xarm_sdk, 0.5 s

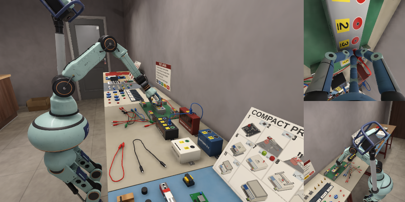R 614 88 61, 53 -28 -80, 70 -38 61, 7, tips 0 -12 146, 9 5 145, -11 3 145. Base. Camera 242 -1034 499, 25 91 -33, 96 -27 -1
arm.set_servo_cartesian([614.0, 88.5, 61.0, 142.7, -0.3, 61.5])
arm.set_gripper_position(41)
arm.move_thumb(0.0, -12.4, 145.7)
arm.move_index(9.4, 5.5, 145.1)
arm.move_middle(-10.5, 3.0, 145.4)
base.move(0.0, 0.0, 0.0)

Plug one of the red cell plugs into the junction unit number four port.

arm.set_servo_cartesian([615.4, 86.9, 57.6, 142.7, -0.1, 61.5])
arm.set_gripper_position(287)
arm.move_thumb(0.0, -42.1, 141.2)
arm.move_index(24.9, 14.2, 143.0)
arm.move_middle(-26.0, 11.6, 143.3)
base.move(0.0, -0.1, 0.0)
